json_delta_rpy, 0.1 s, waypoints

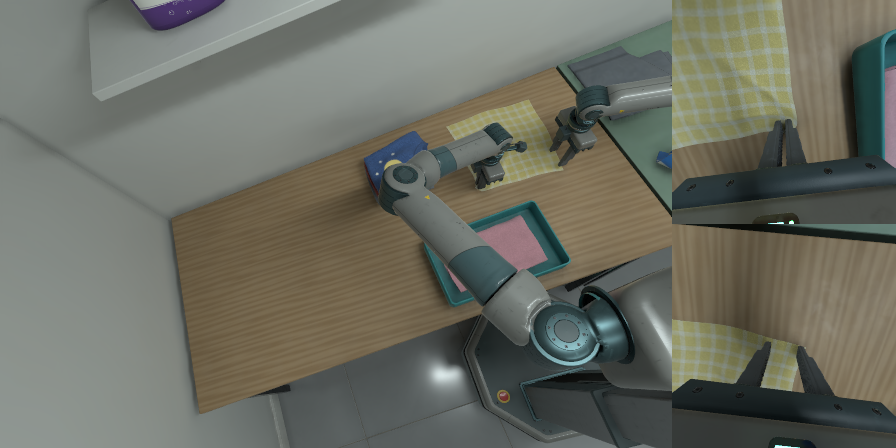R 594 -146 30, 0 1 -100, -100 0 0, 48. L 587 111 14, 0 0 -100, -100 1 0, 7. Base. Camera 74 494 1207, 40 9 -91, -24 -95 -20

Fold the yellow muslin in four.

{"right": {"position": {"x": -0.9, "y": 0.9, "z": -0.4}, "rotation": {"roll": -0.1, "pitch": -0.4, "yaw": -0.2}}, "left": {"position": {"x": -0.4, "y": -0.1, "z": -2.3}, "rotation": {"roll": 0.0, "pitch": -0.7, "yaw": 0.1}, "grip": 0.04}, "base": {"forward": -0.2, "left": 0.0, "turn_left": 0.0}}
